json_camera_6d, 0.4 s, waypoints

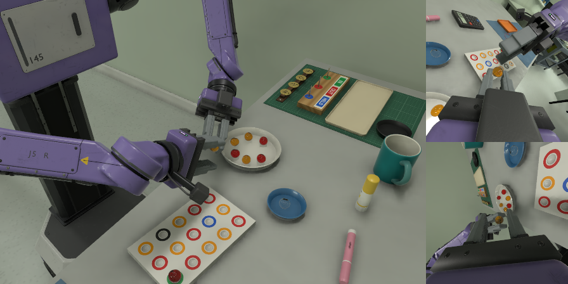R -1 22 689, 60 -7 80, -31 90 31, 43. L 0 6 745, -14 89 -44, -94 -26 -23, 21. Camera 612, 0 -76 -65
{"right": {"position": [-0.001, 0.022, 0.689], "rotation": [0.740, 0.429, -0.519, -0.308, 0.901, 0.305], "gripper": 0.043}, "left": {"position": [0.000, 0.006, 0.745], "rotation": [0.321, -0.381, -0.867, -0.937, -0.264, -0.230], "gripper": 0.021}}

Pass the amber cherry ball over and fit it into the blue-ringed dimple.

{"right": {"position": [0.004, 0.012, 0.725], "rotation": [0.740, 0.427, -0.520, -0.306, 0.902, 0.305], "gripper": 0.043}, "left": {"position": [-0.001, 0.006, 0.744], "rotation": [0.290, -0.394, -0.872, -0.946, -0.256, -0.198], "gripper": 0.000}}
